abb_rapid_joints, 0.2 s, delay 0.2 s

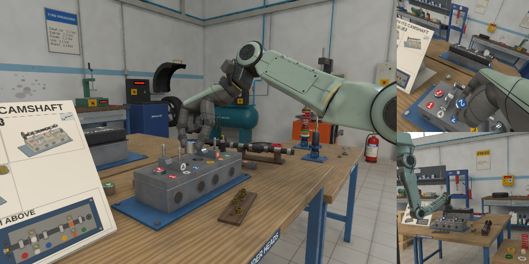R joints -4 5 110 26 -81 -7, 563 162 1000, -10 31 -95, 93 37 2, 14, tips 20 33 148, 21 77 150, 8 54 76, -14 51 67. Torso joints 788. Camera 11 483 1138, 84 -52 -17, -53 -85 -1
MoveAbsJ [-4.2,5.2,109.5,25.9,-81.1,-7.3], vmax, fine, tool0;
g_MoveTo 13.9;
Set_thumb [19.5,32.6,148.4];
Set_index [21.5,77.1,150.0];
Set_middle [8.3,54.1,76.2];
Set_ring [-13.8,51.3,67.2];
Set_torso [788.1];

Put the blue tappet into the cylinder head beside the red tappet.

MoveAbsJ [-7.9,7.7,103.5,19.4,-76.1,-4.9], vmax, fine, tool0;
g_MoveTo 0.0;
Set_thumb [21.5,52.1,142.6];
Set_index [23.6,59.2,144.4];
Set_middle [8.3,53.3,76.7];
Set_ring [-13.7,51.4,67.1];
